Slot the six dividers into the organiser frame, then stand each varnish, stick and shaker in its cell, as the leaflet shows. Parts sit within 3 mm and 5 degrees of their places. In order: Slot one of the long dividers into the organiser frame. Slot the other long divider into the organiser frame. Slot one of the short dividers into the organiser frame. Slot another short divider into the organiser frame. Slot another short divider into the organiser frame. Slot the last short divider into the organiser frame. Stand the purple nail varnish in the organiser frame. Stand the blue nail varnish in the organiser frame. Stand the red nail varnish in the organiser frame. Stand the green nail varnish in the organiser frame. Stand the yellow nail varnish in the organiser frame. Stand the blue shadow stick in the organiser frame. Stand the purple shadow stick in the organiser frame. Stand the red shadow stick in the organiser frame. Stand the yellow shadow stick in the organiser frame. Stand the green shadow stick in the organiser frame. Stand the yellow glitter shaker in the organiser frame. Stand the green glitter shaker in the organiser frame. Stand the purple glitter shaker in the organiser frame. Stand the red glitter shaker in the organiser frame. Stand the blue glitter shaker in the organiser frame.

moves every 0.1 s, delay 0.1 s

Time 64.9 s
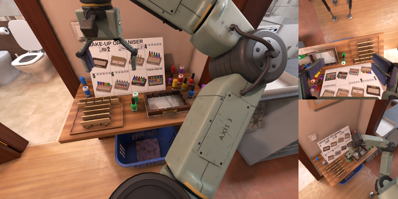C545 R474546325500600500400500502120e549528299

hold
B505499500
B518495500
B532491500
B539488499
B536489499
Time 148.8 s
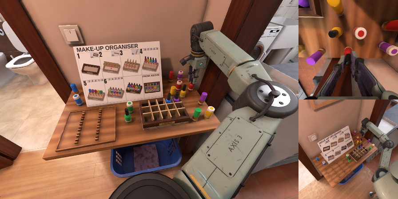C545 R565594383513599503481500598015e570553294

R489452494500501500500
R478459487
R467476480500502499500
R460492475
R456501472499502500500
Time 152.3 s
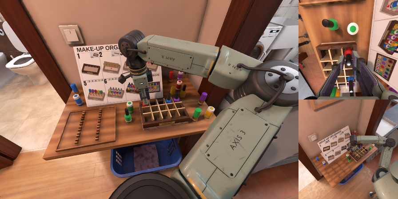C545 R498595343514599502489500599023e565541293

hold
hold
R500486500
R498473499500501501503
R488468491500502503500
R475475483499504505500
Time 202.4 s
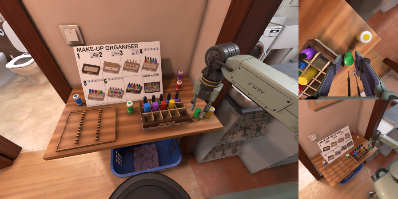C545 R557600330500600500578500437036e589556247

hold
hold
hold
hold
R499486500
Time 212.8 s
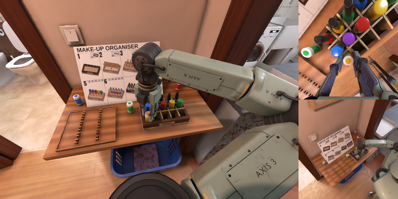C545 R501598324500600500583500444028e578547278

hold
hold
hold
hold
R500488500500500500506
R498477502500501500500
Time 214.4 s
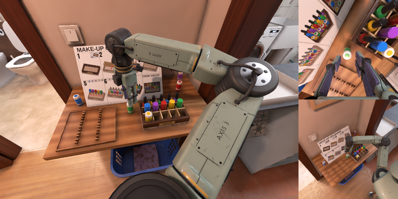C545 R479595343501600499566499424041e558543302

Re503510503
hold
R500500500
hold
hold
R498502501
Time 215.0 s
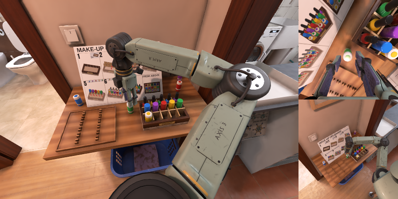C545 R479597343501600500566500424041e559548304

R497505501
R498512501
R500517500500500500479
R500512500
R500505500
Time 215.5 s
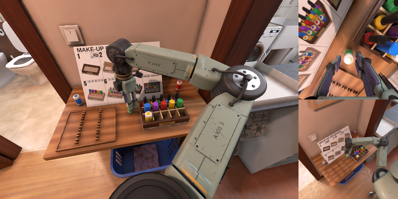C545 R478603344501600500566499425041e559550305

hold
hold
hold
hold
hold
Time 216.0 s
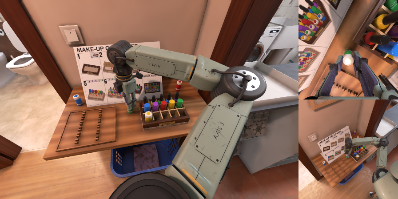C545 R478603344500600500566500425029e559550305

hold
R501488500500499500500
R502475499500498500500
R506463496500497500500
R511457494500495500500
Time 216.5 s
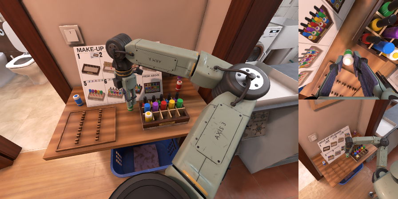C545 R479596343500600500567500426028e559548304

R519457490500494500500
R526462486500494500500e515493481
R532468482499494500500
R537474480499494500500
R540482478499494499500
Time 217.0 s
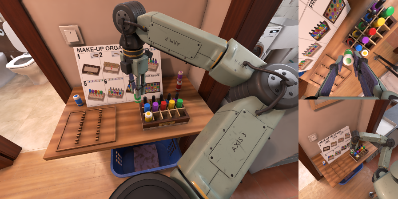C545 R492576336500600501575501433028e565543294

R541491477499493499500e525504465
R536509481499494499500e524505464
R528525485499495499500e522512470
R516530491499495500500e515510479
R506526497500496500500e507501485
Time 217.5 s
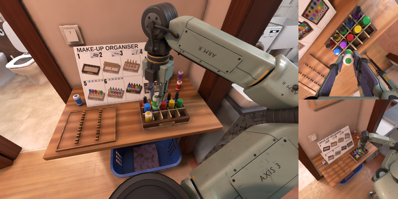C545 R510579326500600500581500442028e578546277

R502518499e503498491
R501512500e502501496
hold
hold
hold
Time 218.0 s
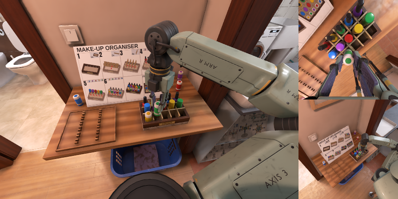C545 R511586326501600500583500444028e580546273

hold
R500502499
R500505498
R500512499
R500518500
R500520500
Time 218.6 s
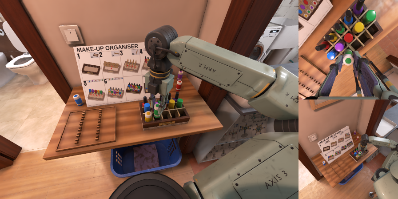C545 R511590326500600500583500444028e581548272

R500517500
R500515500
R500512500
R500508500
R500504500
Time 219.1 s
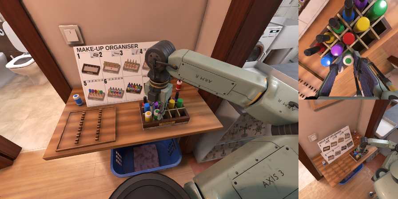C545 R511598326500600500583500444028e582551273

hold
hold
R500501500500500500510
R500501500500500500507
hold
hold
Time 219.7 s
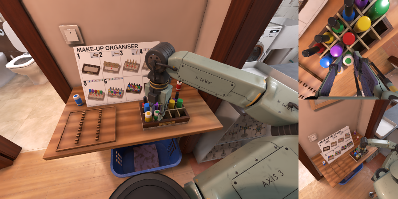C545 R511599326500600500583500444033e582552273

hold
hold
R500487500500500500506
R501473501
R504463508
R508463517501501499500
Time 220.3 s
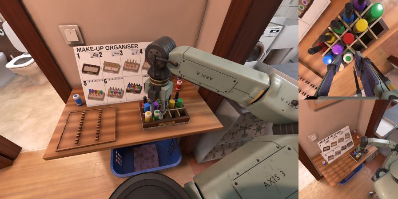C545 R511593326500600500583500444040e582549272

R514477531502501498500
R520492543503501498500
R523503548503501498500e495506517
R523506549504501497500e494507518
R522506548504502497500e493505518
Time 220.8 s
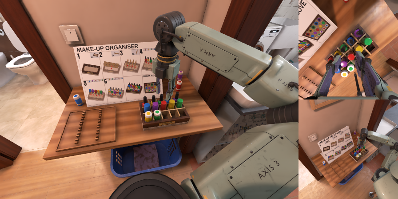C545 R519583343503600504582500443041e578546278

R523506549504502497500
R524506550504501497500
R523506548505501497500
R523505548505501497500
R523506548504501497500
